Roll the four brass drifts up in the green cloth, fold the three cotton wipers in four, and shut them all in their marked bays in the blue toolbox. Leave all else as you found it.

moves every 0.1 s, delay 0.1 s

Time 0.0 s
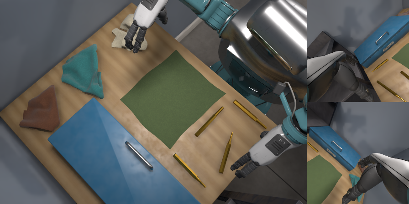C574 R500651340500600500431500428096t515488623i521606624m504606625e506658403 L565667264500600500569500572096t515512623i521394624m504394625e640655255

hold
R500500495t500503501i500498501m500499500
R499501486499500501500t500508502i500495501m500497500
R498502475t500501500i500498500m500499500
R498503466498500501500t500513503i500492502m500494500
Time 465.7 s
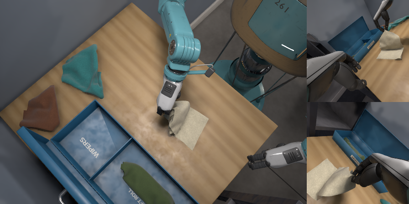C574 R516699302502600498449500414000t516537624i522552625m504552626e519672394 L583696264478597506590518540036t515479624i521427625m504427625e686637261

R500500500504500505500 L503499498500500499500
R500500500502500503500 L502499499
hold
L500500500
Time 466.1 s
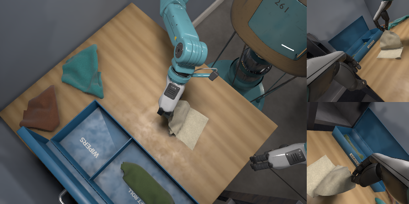C574 R515699303497600502448500414000t516537624i522552625m504552626e519671392 L584696263479598506590517540036t515479624i521427625m504427625e687636261

hold
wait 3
R498500502 B500503500
R495500504 B499506500
R494500505 B499508500
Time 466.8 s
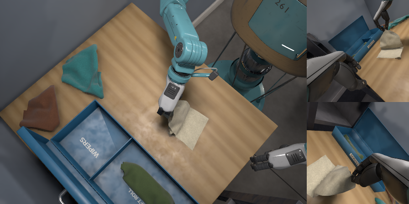C574 R515699303497600502448500414000t516537624i522552625m504552626e519671392 L585696263479598506590517540036t515479624i521427625m504427625e688636260

R492500506 B499510500
R490500508 B498512500
R488500509 B498513500
R489500509 B498514500
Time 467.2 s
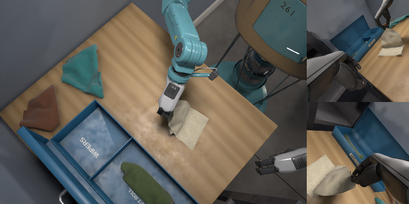C574 R515699303497600502448500414000t516537624i522552625m504552626e522671393 L589696260479598506590517540036t515479624i521427625m504427625e692636257

R488500509 B498514501
R488500509 B499514501
R488500509 B499513500
R490500507 B498512500
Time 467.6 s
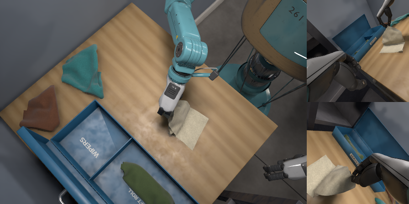C574 R515699303497600502449500414000t516537624i522552625m504552626e525670393 L595696256479598506590517540036t515479624i521427625m504427625e697636253

R492500506 B498510500
R493500505 B499507500
R495500504 B500505500
hold
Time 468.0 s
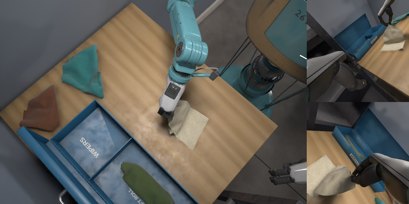C574 R515699303497600502449500414000t516537624i522552625m504552626e527669393 L598696254479598506590517540036t515479624i521427625m504427625e700636251

hold
hold
hold
hold
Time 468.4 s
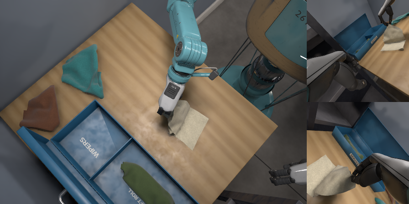C574 R515699303497600502449500414000t516537624i522552625m504552626e527669394 L597696254479598506590517540036t515479624i521427625m504427625e700636251

R499498501501500502500
R497495502503500505500
R494493503505500509500
R492494504506500511500
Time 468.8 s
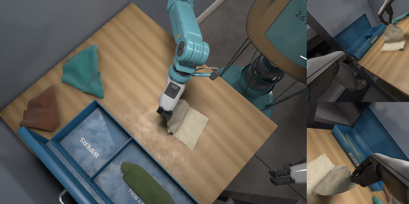C574 R514697304490599506449500414000t516537624i522552625m504552626e526668392 L597696253479598506590517540036t515479624i521427625m504427625e700636251

R490497506506500509500
R489501507505500507500
R489506506503500505500
R490509506502500504500
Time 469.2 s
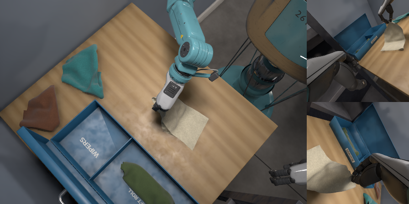C574 R509697307479597512449500414000t516537624i522552625m504552626e525667392 L597696253479598506590517540036t515479624i521427625m504427625e700636251

R492511505502500503500
R492511505
R492512505
R492512505
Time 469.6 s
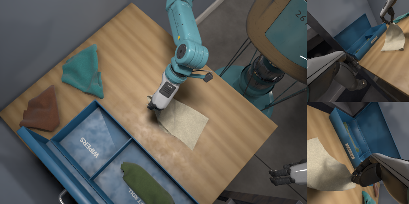C574 R505702309476596514449500414000t516537624i522552625m504552626e525668395 L597696253479598506590517540036t515479624i521427625m504427625e700636251

R494511504
R496509503
R497508502
R498506501
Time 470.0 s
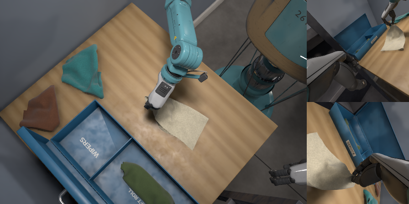C574 R503706310477596514449500414000t516537624i522552625m504552626e526668397 L597696253479598506590517540036t515479624i521427625m504427625e700636251

hold
R500501500
hold
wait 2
R502499499502500503500
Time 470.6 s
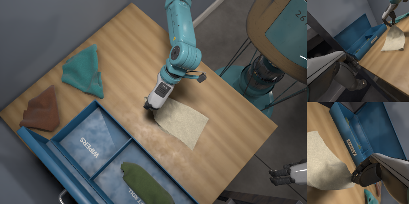C574 R503707310476596514449500414000t516537624i522552625m504552626e526669397 L597696253479598506590517540036t515479624i521427625m504427625e700636251

R504498497504500506500
R507497495505501509500
R509496494507501512500
R511496493508501514500
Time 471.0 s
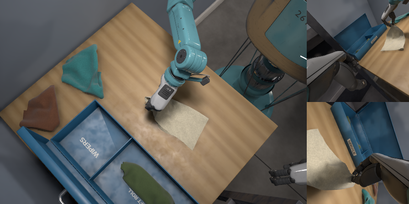C574 R505706309467592520448500415000t516537624i522552625m504552626e527669392 L597696253479598506590517540036t515479624i521427625m504427625e700636251

R512496493508501514500
R514497492508501513500
R514498491508501512500
R514499491507501510500
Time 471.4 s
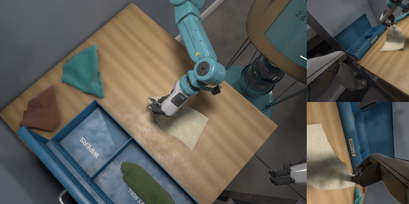C574 R509704306450581531447500415000t516537624i522552625m504552626e531670382 L597696253479598506590517540036t515479624i521427625m504427625e700636251

R514498491506501509500
R515499491505501508500
R515500492505501507500e509498481
R514500492504500506500
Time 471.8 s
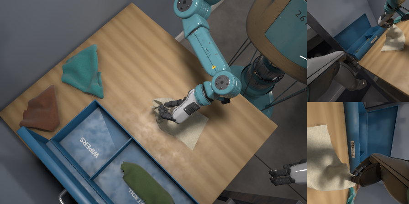C574 R515703303441571538446500416000t516537624i522552625m504552626e535670373 L597696253479598506590517540036t515479624i521427625m504427625e700636251

R513501491503500506500m500494497
R514504491503501505500
R514504491503501504500
R513505492503501503500
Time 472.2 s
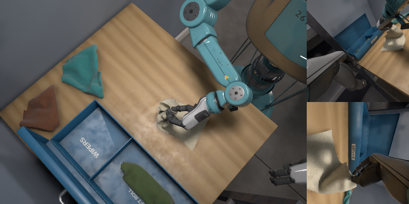C574 R521704299436564542445500417000t516538624i522552625m503551625e540671366 L597696253479598506590517540036t515479624i521427625m504427625e700636251

R513505492502500503500
R513506493502500503500
R512507493502500503500
R512508492501500502500
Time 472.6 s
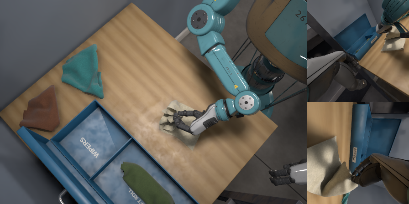C574 R526706296433559545444500417000t516538624i522552625m503550625e546671361 L597696253479598506590517540036t515479624i521427625m504427625e700636251

R512508492501500502500
R512508493501500502500
R511509494501500502500
R511510494501500501500m501496498e509497490
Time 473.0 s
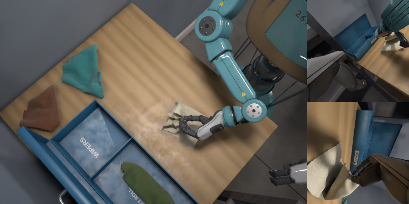C574 R531709293431556546444500417000t516538624i522553625m503550625e551672357 L597696253479598506590517540036t515479624i521427625m504427625e700636251

R510510494501500501500e507494488
R508509494e508496491
R507509495e509499494
R506507497
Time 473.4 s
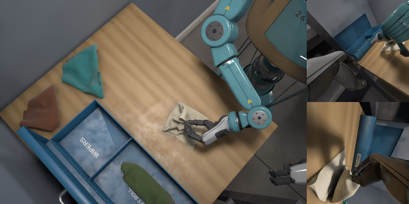C574 R535713291431555547444500417000t516538624i522553625m504549624e555670353 L597696253479598506590517540036t515479624i521427625m504427625e700636251

R504505498
hold
hold
hold
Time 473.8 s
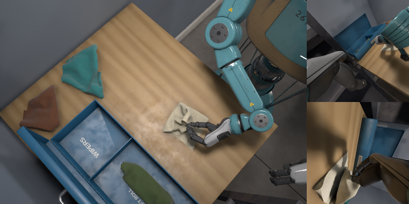C574 R536715290431555547444500417000t516538624i522553625m504549624e556671353 L597696253479598506590517540036t515479624i521427625m504427625e700636251

hold
R503503499501500501500
R506507497
R507509496
R507509496
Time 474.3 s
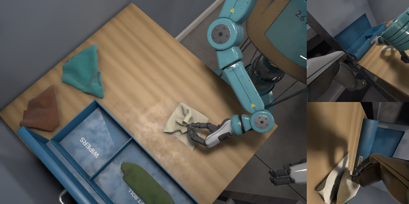C574 R538717289430554547444500417000t516538624i522553625m504549624e560671351 L597696253479598506590517540036t515479624i521427625m504427625e700636251

R506508497
R505507497
R503505498t501511496i499495498m500500499
R501503499t500504498i499500499m500504500
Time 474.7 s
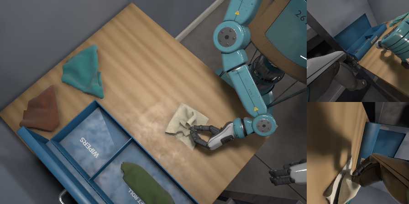C574 R540720288430554547444500417000t516538624i522553625m504549624e563671350 L597696253479598506590517540036t515479624i521427625m504427625e700636251

R501502499t499494500i499509500m500512501
Rt500497500i500504500m500507501
R501501499499499499500t500491501i500509501m500511501
R501500499499499498500t500496500i500503500m500504500
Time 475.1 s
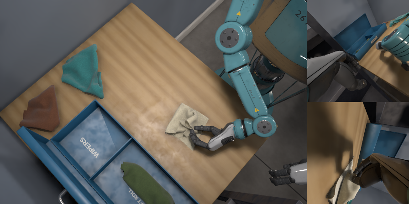C574 R541721287430554547444500417008t515536624i521559625m504558625e564671350 L597696253479598506590517540036t515479624i521427625m504427625e700636251

R501499500499500498500t500492500i500508500m500508500
R501498499499500498500t500498500i500502500m500501500
R503498498498500497500t500493500i500506500m500506500
R505496497497500496500t500497500i500502500m500502500e495497497
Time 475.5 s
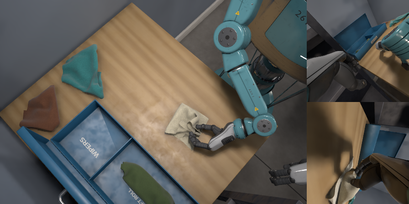C574 R541721287432557546445500417021t515529624i521565625m504565625e562671350 L597696253479598506590517540036t515479624i521427625m504427625e700636251

R507494496496500495500t500492500i500508500m500508500e493495498
R508491495495500493500t500498500i500502500m500502500e491494498
R509489495495501491500t500493500i500507500m500507500e488493499
R509486495494501490500t500490500i500510500m500510500e486491499
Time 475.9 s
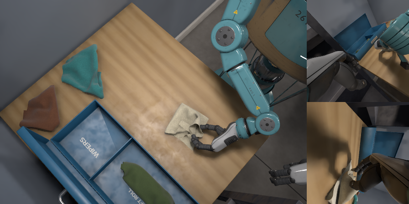C574 R545718285437566542444500417032t515524624i521570625m504570625e558669350 L598696253479598506590517540036t515479624i521427625m504427625e700636251

R507485495493500490500e482490501
R505483496492500489500e479489502
R503483498493500488500e478489504
R502483499493500488500e478490506
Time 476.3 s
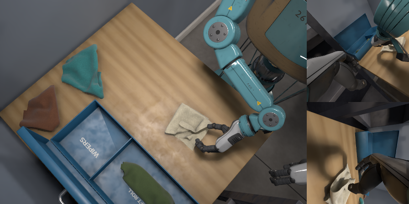C574 R548712283449579534444500417051t515514624i521580625m504580625e550664351 L598696253479598506590517540036t515479624i521427625m504427625e700636251

R500486500493500489500e481493508
R499488501494500491500
R499493501496501494500
hold
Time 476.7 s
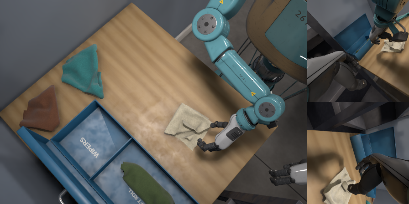C574 R548706283461588526445500417052t515514624i521580625m504580625e544663354 L597696253479598506590517540036t515479624i521427625m504427625e700636251

hold
hold
hold
hold
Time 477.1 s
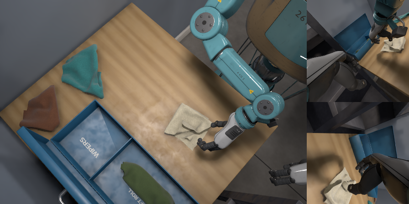C574 R548706283462589526444500417052t515514624i521580625m504580625e544663354 L597696253479598506590517540036t515479624i521427625m504427625e700636251

R501501500
hold
hold
hold
hold
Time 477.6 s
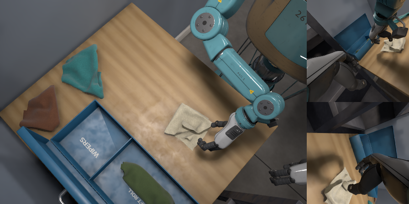C574 R549707283462589526444500417052t515514624i521580625m504580625e544663354 L597696253479598506590517540036t515479624i521427625m504427625e700636251

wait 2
R496500502499499498500i500499500m500499500
R491501505498499496500t500502500i500498500m500498500
R486502508496499494500t500505500i500497500
R483502510495499493500t500502500i500498500m500498500
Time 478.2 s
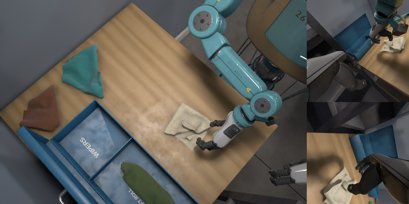C574 R546707284465591523445500417050t515514624i521579625m504579625e540664359 L597696253479598506590517540036t515479624i521427625m504427625e700636251

R482502511494499492500t500502500
R481502511494499491500t501506500i500495500m500497500
R481502511495499491500t500500501i500499500m500499500
R481502510495499492500t500505500i500497500m500498500
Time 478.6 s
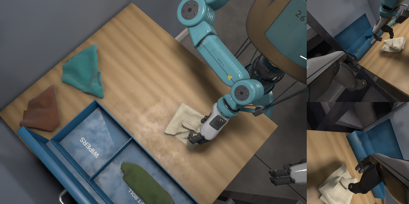C574 R539708288476596515446500416042t515519624i521576625m504577625e532665370 L597696253479598506590517540036t515479624i521427625m504427625e700636251

R484503509495499493500t500501500m500498500
R486502508496499494500t500504499i500497500
R489502507497499495500t500508498i500494499m500497499
R492501505498500496500t500501500i500499500m500499500
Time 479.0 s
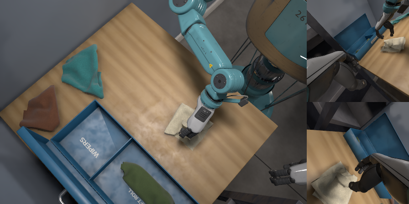C574 R533709292486599509447500415037t515522624i521573625m504575625e528666379 L597696253479598506590517540036t515479624i521427625m504427625e700636251

Rt500498500m500499500
Rt500495501
hold
hold
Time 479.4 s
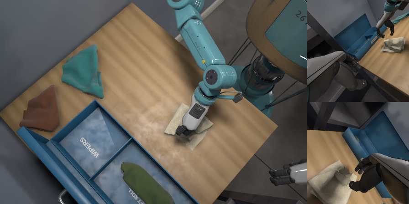C574 R531709292488599507447500415037t515521624i521573625m504573625e528666380 L598696253479598506590517540036t515479624i521427625m504427625e700636251

R498503501499500499500t500502500i500499500
R498507502499501498500t500506499i500496499m500498499e498500504
R497511503499502497500t500501500i500499500m500499500
R497513503498503496500t500504500i500498500m500498500
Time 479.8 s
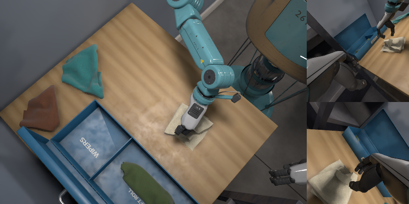C574 R531712293491599506446500416032t515524624i521570625m504572625e527666381 L597696253479598506590517540036t515479624i521427625m504427625e700636251

R497515503497502496500t500500501i500500501
R498515502497501496500t500501500m500500501
R499513501497501496500t500505499i500496499m500498500
R500511501497500496500t500501500i500499500m500499500
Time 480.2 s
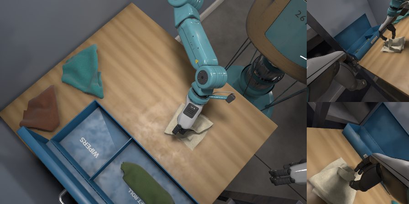C574 R530718294497600502444500417031t515525624i521570625m504572626e528669385 L597696253479598506590517540036t515479624i521427625m504427625e700636251

R500509501498500497500t500499500m500498500
R500507501499500498500
Rm500499500
hold
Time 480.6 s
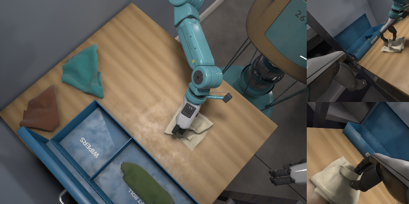C574 R530721294500600500444500417030t515525624i521570626m504570625e529670386 L597696253479598506590517540036t515479624i521427625m504427625e700636251

R500500499
Rt500504500i500494500m500495500
R500500500
Ri500494500m500495500
Rt500503500i500494500m500495500
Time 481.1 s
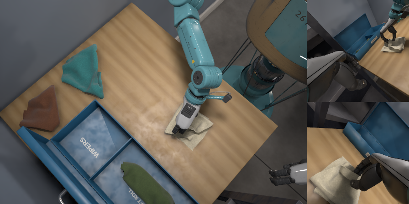C574 R530721294500600500444500417022t515528624i521564626m504565625e529670386 L597696253479598506590517540036t515479624i521427625m504427625e700636251

Rt500503500i500494500m500495500
Rt500503500i500494500m500495500
Rt500504500i500494500m500495500
Rt500504500i500494500m500495500
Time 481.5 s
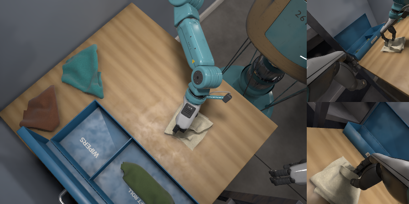C574 R530721294500600500444500417012t516531624i521557626m504559625e529670386 L597696253479598506590517540036t515479624i521427625m504427625e700636251

Rt500504500i500493500m500495500
Rt500504500i500493499m500494500
Rt499504500i500493498m500494500
Rt499504500m500494499
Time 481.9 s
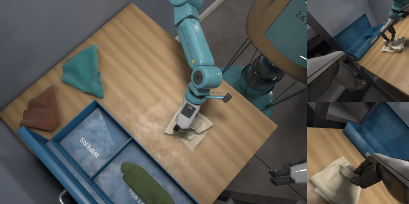C574 R530721294500600500444500417001t516535624i521550625m504553626e529670386 L597696253479598506590517540036t515479624i521427625m504427625e700636251

Rt500505500m500494500
Rt500506500
hold
Rt501508498i499496499m500497498
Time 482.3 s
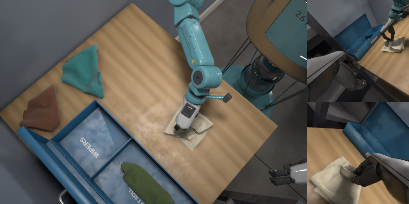C574 R530721294500600500444500417000t515536626i522550625m504549627e529670386 L597696253479598506590517540036t515479624i521427625m504427625e700636251

Rt501514495i499492497m501495497
Rt502518493i498488495m501493496
Rt502517494
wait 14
R501498498500498500500
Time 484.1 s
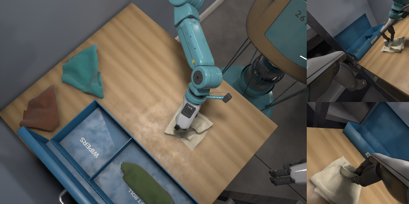C574 R530721294500600500444500417000t515537625i521550625m504547626e529670386 L597696253479598506590517540036t515479624i521427625m504427625e700636251

R501496496500496500500
R502494493499493500500
R503494491500490500500
R504495489500488500500
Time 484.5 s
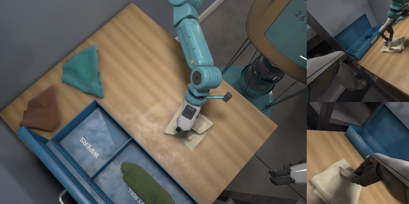C574 R531719291500600500453500412000t515537625i521550625m504547626e528668385 L597696253479598506590517540036t515479624i521427625m504427625e700636251

R504497488500487500500
R505499488500486500500
R505500488500486500500
R504500488499486500500
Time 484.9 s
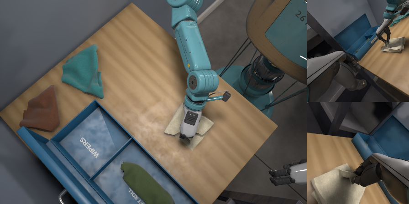C574 R533718286500600500471500404000t515537625i521550625m504547626e527666381 L597696253479598506590517540036t515479624i521427625m504427625e700636251

R504501488499486500500
R505501488500486500500
R505502489500486499500e499491488
R504503489500486500500
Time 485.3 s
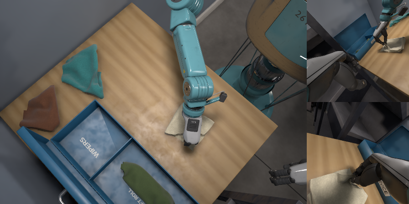C574 R535719281500600500492500400000t515537625i520550625m504547626e527663377 L598696253479598506590517540036t515479624i521427625m504427625e700636251

R504505490500487500500
R504507491500489500500
R503507493500490500500
R502505495500493500500
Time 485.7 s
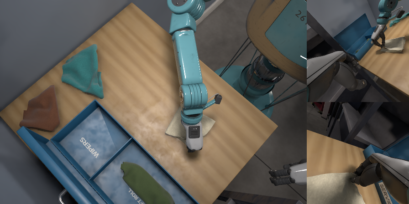C574 R537721277500600500509500400000t515537625i520550625m504547625e528661372 L597696253479598506590517540036t515479624i521427625m504427625e700636251

R501503496499495500500
hold
hold
hold
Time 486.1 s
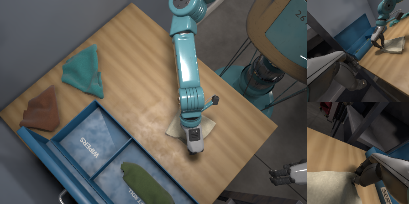C574 R537722276500600499514499401000t515537625i520550625m504547625e529661371 L597696253479598506590517540036t515479624i521427625m504427625e700636251

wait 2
R500502501
R500504501i499489496
R500504500501500500500t501513496i500494497m500499498
R501503499t501508498i500499499m500503499
R501501498t501498499i501509500m500512500
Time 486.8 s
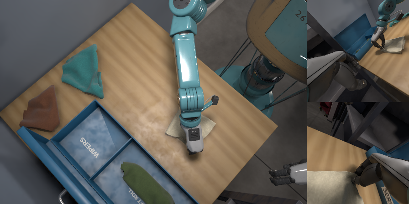C574 R537723276500600500514500401000t515537625i521550625m504548625e529662370 L597696253479598506590517540036t515479624i521427625m504427625e700636251

R501499497t500502499i500504500m500506500
R500497497t500495499i500509499m500510500
R500496497t500498500i500503500m500503500
R500493498t500492500i500508500m500507500
